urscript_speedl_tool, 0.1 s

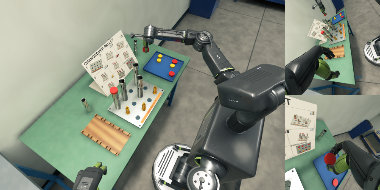R 22 734 881, 1 100 0, -2 0 100, 39, tips 15 21 124, 24 74 125, 6 74 125, -10 43 56, -22 42 51. L -154 641 50, 0 100 0, -10 0 -100, 52, tips 15 -14 124, 24 -80 125, 6 -80 125, -10 -40 66, -22 -39 59. Base. Camera 977, 0 83 56, 100 0 0

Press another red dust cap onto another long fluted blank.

speedl(in_tool([0.132, -0.191, -0.053, 0.01, 0.01, -0.69]), a=5) # right
rq_move(192) # right
set_thumb([0.000, 0.000, 0.000]) # right
set_index([0.000, 0.000, 0.000]) # right
set_middle([0.000, 0.000, 0.000]) # right
set_ring([0.000, 0.000, 0.000]) # right
set_little([0.000, 0.000, 0.000]) # right
speedl(in_tool([-0.002, 0.003, 0.002, 0.00, 0.00, 0.00]), a=5) # left
rq_move(117) # left
set_thumb([0.000, 0.000, 0.000]) # left
set_index([0.000, 0.000, 0.000]) # left
set_middle([0.000, 0.000, 0.000]) # left
set_ring([0.000, 0.000, 0.000]) # left
set_little([0.000, 0.000, 0.000]) # left
set_base([0.000, 0.000, 0.00])
